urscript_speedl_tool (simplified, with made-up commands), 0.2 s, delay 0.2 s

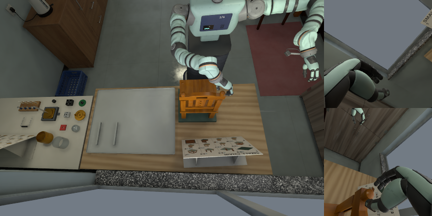R 221 788 399, 4 100 3, 85 -2 -52, 34, tips 13 16 104, 17 63 105, 4 63 105. L 679 844 477, 23 90 -38, -14 42 90, 23, tips 13 -22 105, 17 -57 105, 4 -57 105. Base. Camera 2007, -11 92 37, 99 12 0

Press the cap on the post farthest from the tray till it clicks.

right: speedl(in_tool([-0.002, -0.002, -0.003, 0.02, 0.05, 0.00]), a=5)
right: rq_move(214)
right: set_thumb([0.000, -0.011, 0.000])
right: set_index([0.000, 0.009, 0.001])
right: set_middle([0.000, 0.010, 0.001])
left: speedl(in_tool([0.000, 0.000, 0.000, 0.00, 0.00, 0.00]), a=5)
left: rq_move(183)
left: set_thumb([0.000, 0.000, 0.000])
left: set_index([0.000, 0.000, 0.000])
left: set_middle([0.000, 0.000, 0.000])
set_base([0.000, 0.000, 0.00])
